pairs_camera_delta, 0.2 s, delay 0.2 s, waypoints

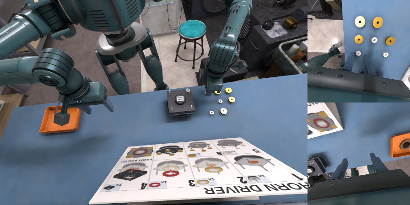R -179 22 492, 12 45 88, -99 11 8, 68. L 223 -51 611, 13 44 89, -11 90 -42, 27. Base. Camera 587, -13 -44 -89

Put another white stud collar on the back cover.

R: position x=+0 y=+1 z=-1 rotation rx=+0.0 ry=+0.2 rz=+0.4 | L: position x=+1 y=+4 z=+9 rotation rx=+0.0 ry=+0.2 rz=+0.2 | base forward=-1 left=+0 turn_left=+0.0
